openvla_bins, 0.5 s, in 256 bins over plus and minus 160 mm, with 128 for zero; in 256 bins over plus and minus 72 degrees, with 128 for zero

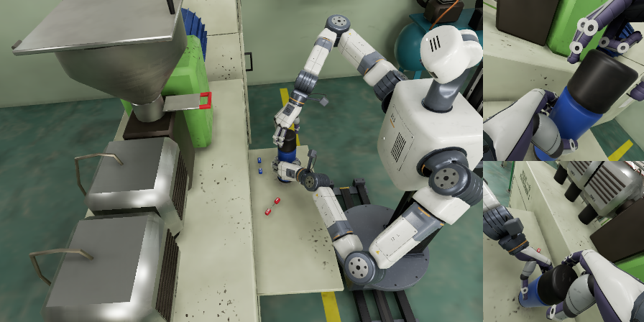R 183 -94 1184, 9 67 74, -75 54 -40, 85, tips 15 -3 125, 24 97 126, 7 97 126, -10 40 66, -21 39 60. L 194 -5 1275, 13 -34 93, 99 2 -13, 66, tips 15 -8 124, 21 -89 126, 4 -89 125, -13 -88 122, -27 -85 109. Camera 1074, -8 -67 -74

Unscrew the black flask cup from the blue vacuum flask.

128 128 128 135 187 193 224 128 128 128 128 128 128 128 128 128 128 128 128 128 128 128 128 128 128 128 128 128 136 128 128 128 128 128 128 128 128 128 128 128 128 128 128 128
